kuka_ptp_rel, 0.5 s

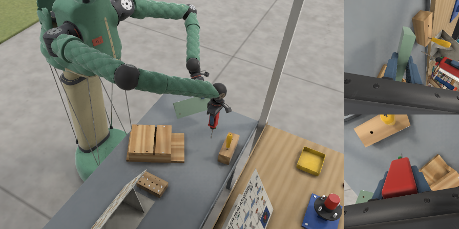R joints 99 8 -120 73 -73 66 57, 890 89 255, 1 -2 -100, 5 -100 2, 42. L joints 42 67 -67 123 36 -42 -52, 695 273 185, 61 -35 -71, 61 -36 71, 18. Torso joints 850. Base. Camera 1475 -1112 1612, -41 57 -71, 80 60 2

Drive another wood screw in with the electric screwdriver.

R: PTP_REL {A1 0.04, A2 0.13, A3 0.00, A4 0.14, A5 -0.01, A6 -0.06, A7 0.01}
R: GRIP(31.9)
L: PTP_REL {A1 0.02, A2 -0.07, A3 0.01, A4 0.07, A5 -0.09, A6 -0.17, A7 0.07}
L: GRIP(0.0)
SET_base({forward -5.0, left 55.5, turn_left -14.06})
